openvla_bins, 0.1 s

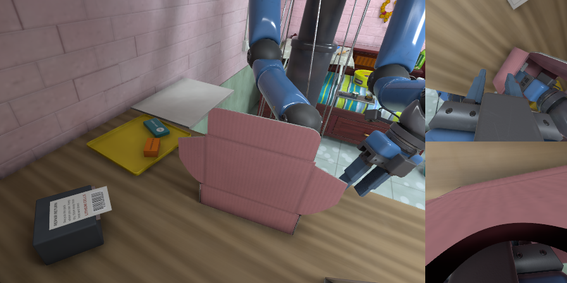R 163 142 613, -5 81 58, -93 -25 27, 44. L 306 96 527, -43 74 52, -90 -34 -25, 40. Base. Camera 1300, 5 -81 -58

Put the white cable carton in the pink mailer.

128 130 130 128 128 128 114 128 128 128 128 128 128 109 128 128 128
